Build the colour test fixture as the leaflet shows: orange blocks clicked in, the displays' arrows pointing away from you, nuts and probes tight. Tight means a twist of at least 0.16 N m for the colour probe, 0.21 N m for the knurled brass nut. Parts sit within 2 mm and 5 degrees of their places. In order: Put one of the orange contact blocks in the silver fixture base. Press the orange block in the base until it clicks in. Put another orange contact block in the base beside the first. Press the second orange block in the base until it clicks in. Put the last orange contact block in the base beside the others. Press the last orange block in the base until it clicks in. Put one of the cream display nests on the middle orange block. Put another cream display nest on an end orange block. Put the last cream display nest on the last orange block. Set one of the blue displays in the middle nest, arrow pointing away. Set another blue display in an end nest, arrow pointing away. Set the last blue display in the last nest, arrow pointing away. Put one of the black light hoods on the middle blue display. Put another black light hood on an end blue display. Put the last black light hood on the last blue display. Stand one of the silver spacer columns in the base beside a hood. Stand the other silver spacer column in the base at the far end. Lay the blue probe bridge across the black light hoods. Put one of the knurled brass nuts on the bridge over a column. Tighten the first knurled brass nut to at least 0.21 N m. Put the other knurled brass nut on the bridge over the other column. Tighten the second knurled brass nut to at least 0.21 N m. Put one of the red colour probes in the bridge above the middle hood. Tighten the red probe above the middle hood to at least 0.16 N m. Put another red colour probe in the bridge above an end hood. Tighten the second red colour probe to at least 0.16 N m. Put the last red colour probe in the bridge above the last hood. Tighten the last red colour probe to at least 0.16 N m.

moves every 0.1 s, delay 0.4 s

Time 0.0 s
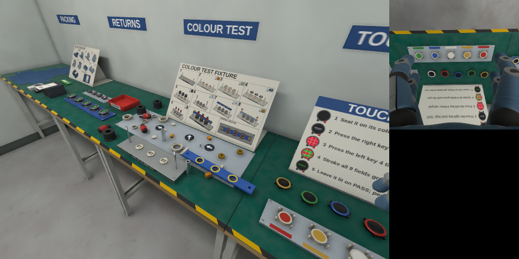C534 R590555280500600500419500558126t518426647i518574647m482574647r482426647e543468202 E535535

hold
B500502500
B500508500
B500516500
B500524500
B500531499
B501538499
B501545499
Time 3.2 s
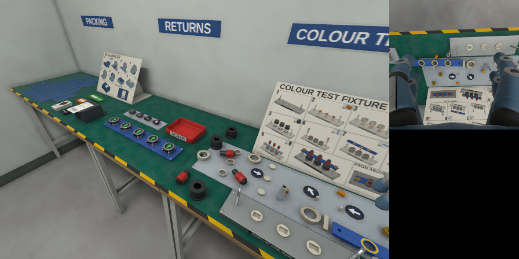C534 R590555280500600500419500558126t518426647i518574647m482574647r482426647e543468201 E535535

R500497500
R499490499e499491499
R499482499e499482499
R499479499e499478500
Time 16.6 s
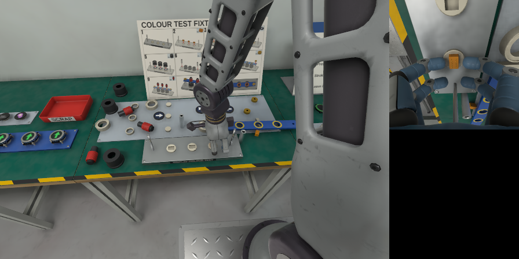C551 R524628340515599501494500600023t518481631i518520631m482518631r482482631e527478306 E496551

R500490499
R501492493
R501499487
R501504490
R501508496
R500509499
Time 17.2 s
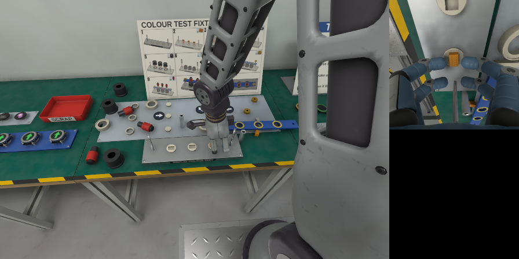C551 R524626340515599501494500600021t518482630i518518631m482518631r482482631e528477304 E496551

R500510499
Ri500501504
R501507498
Ri500502507
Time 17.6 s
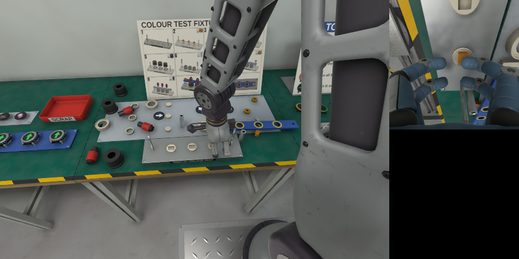C551 R525627336515599501493500600021t518482630i518518629m482518631r482482631e528476303 E496551

Ri500502508
R501505498i500503508
R501500498i500503509
R501493499498500498500t500498500i500506509m500502500r500498500
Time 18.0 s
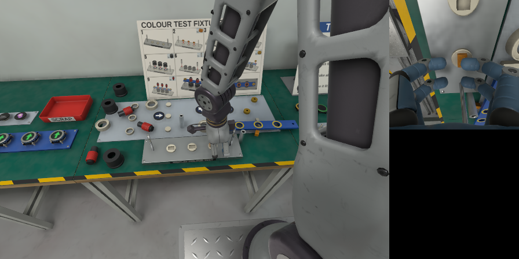C551 R524628337514599502494499600020t518482630i518517626m482518631r482482631e527477304 E496551

R501486505498505498500t500494500i500511507m500506500r500494500
R501482514499511499500i500511504
R502487524500521500500i500503497m500504500r500496500
R503495534500529500500t500499500i500498495
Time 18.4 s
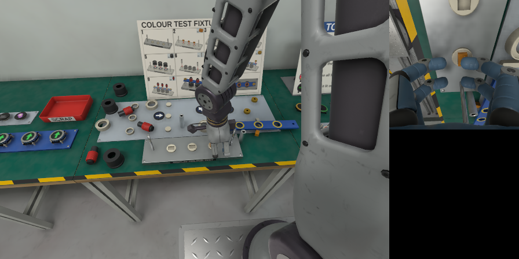C551 R525626336514599502494499600020t518482630i518518630m482518631r482482631e528476303 E496551

R504501544499537500500
R504502550500543500500
R504502554500547499500
R505501555500548499500
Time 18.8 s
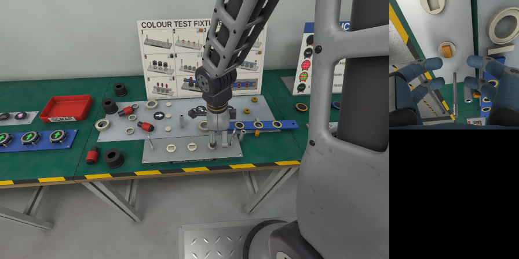C551 R526621344515599497518500598035t518476630i518527634m482524631r482476631e530475301 E496551

R505502556500547500500
R505502555501547500500
R505502551501545500500
R505501546500540500500
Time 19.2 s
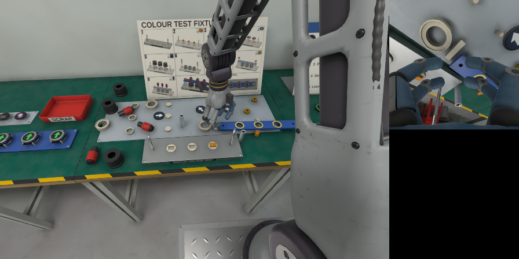C551 R527621366510599488574501567032t518476631i518524631m482524631r482476631e533483315 E496551

R503501538500533500500
R502501529501526500500
R502500520501518500500
R502501512500510500500
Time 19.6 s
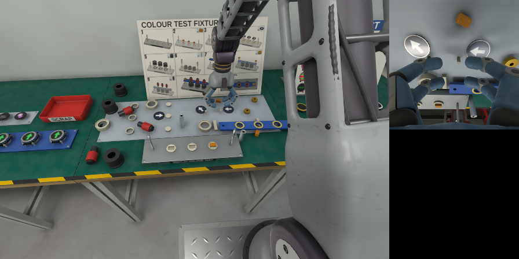C551 R530622389500599484600500504032t518476631i518524631m482524631r482476631e537494328 E496551

R501501505500504500500
R500500501501501500500
hold
hold
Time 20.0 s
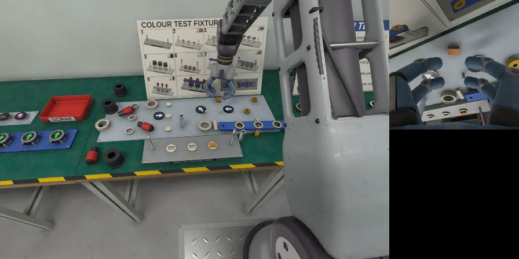C551 R531622400495599484595500469032t518476631i518524631m482524631r482476631e540501335 E496551

R499507499
R499513498
R499519497
R499520496
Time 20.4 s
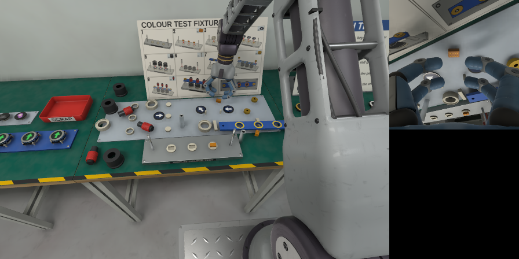C551 R531623401495599485594500467032t518476631i518524631m482524631r482476631e540502336 E496551

R499518497
R499512498
R499506499
hold
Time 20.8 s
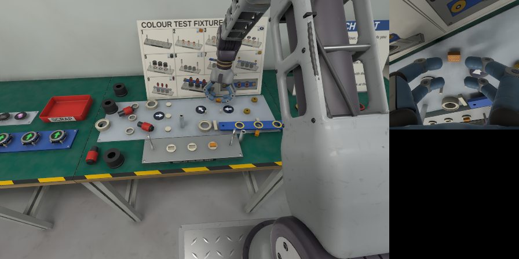C551 R530629400495599485595500467032t518476631i518524631m482524631r482476631e539504337 E496551

hold
Rt500502500i500498500m500498500r500502500
Rt500505500i500495500m500495500r500505500
Rt500505500i500495500m500495500r500505500
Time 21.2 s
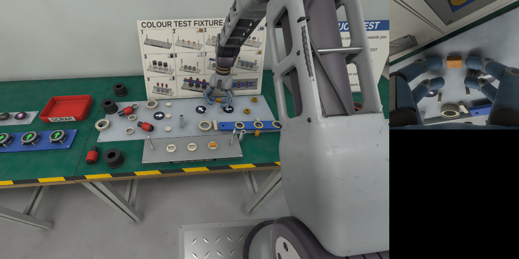C551 R530633399495599485595500467032t518476631i518524631m482524631r482476631e539506339 E496551

Rt500504500i500495500m500495500r500505500
Ri500495500m500495500r500505500
Rt500502500i500495500m500495500r500505500
Rt500503500i500498500m500495500r500505500
Rt500498500i500500499m500495500r500505500
Rm500495500r500505500
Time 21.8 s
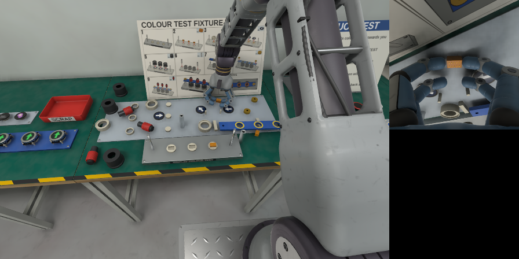C551 R530633399495599485595500467023t518481631i518519631m482519631r482481631e539506339 E496551

Rm500495500r500505500
Rm500495500r500505500
Rm500495500r500505500
Rm500495500r500505500
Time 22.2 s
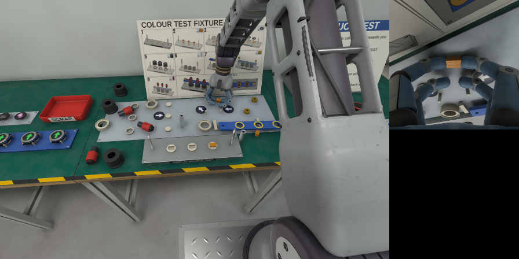C551 R530633399495599485595500467020t518482631i518518631m482514631r482486631e539506339 E496551

Rt500506498i500495498m500496497r500504497
Rt500504500i500499501m500498500r500502500
Ri500500501m500499499r500501499
Rt500504499i500495498m500494497r500506497
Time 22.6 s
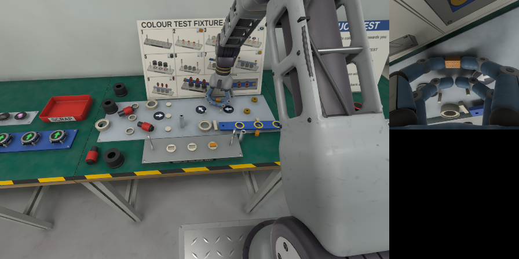C551 R530633399495599485595500467022t518480631i518517630m482507631r482493631e539506339 E496551

Rt500507497i500489494m500489494r500511494
Rt500509495i500486492m500487492r500513492
hold
R500499500t500509495i500486493m500486492r500514492
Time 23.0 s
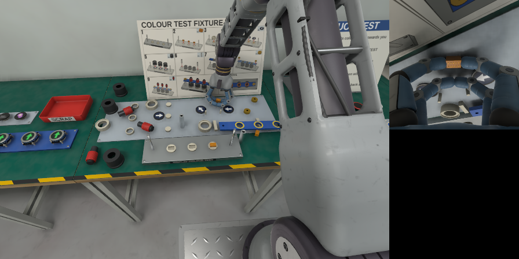C551 R530633399495599485595500467019t518482631i518518631m482507631r482493631e539506339 E496551

R500494500t500509496
R500489499
R497484491500499500500
R492483481500497500500
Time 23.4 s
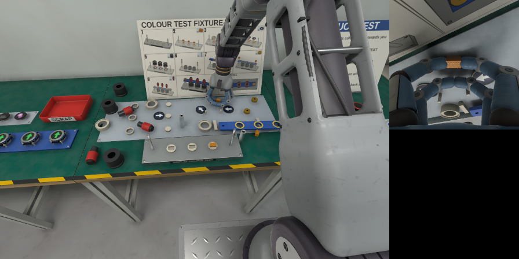C551 R530633399495599485595500467017t518484630i518516630m482506630r482494630e539506339 E496551

R486486468500494500500
R482490458499492500500
R479491452499491500500
R479492451499491500500
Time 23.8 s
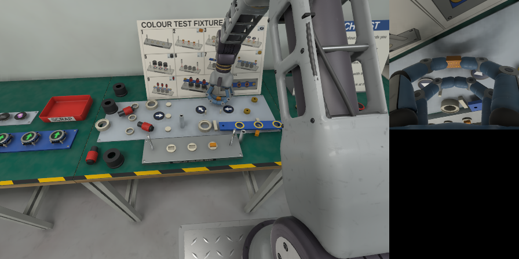C551 R530629397495599485595500468017t518484631i518516630m482506631r482494631e539503336 E496551

R479491451500492500500
R479491451500492500500
R479491451499491500500
R479492451499491500500
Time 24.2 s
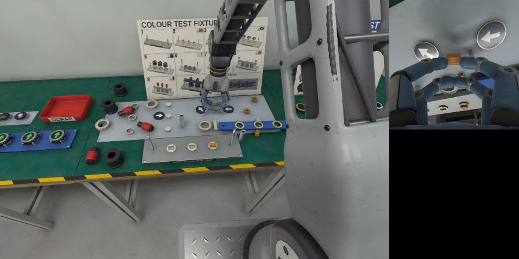C551 R522624381496599485598500478016t518484631i518516630m482506631r482494631e534492326 E496551

R479491451499492500500
R480492452499492500500
R482497458499492500500
R485502465499494501500
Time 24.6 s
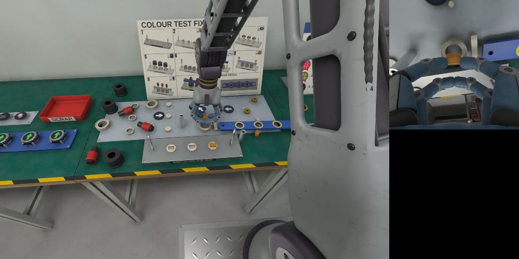C551 R513620359499599484600500491016t518484631i518516630m482506631r482494631e529483313 E496551

R491507480499497501500
R497510492
R499508499
hold
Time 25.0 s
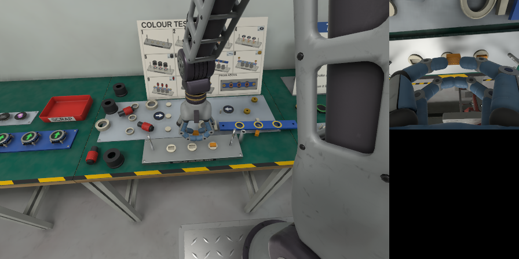C551 R503617337501599484600500505016t518484631i518516630m482506631r482494631e524476299 E496551

hold
hold
R501504500502499498500
R501508501504498496500
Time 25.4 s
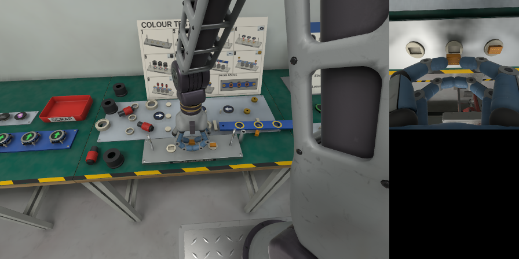C551 R501620334501599483600500507016t518484631i518516630m482506631r482494631e522477301 E496551

R500512501504498495500
R500513500504499496500
R500511500503499498500
R500508500t500507497i500490495m500489494r500511494
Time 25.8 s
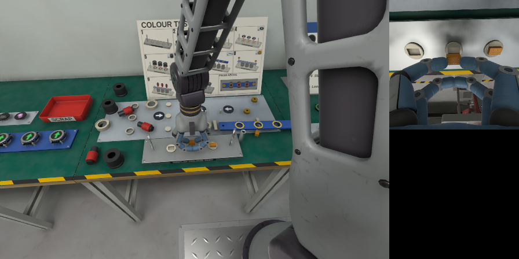C551 R502621334503599485600498508016t518484631i518516630m482506631r482494631e522477301 E496551

Rt500502499i500496499m500496498r500504498
Rt500499500i500501500m500501500r500499500
R500500501
Rt500498500i500502500
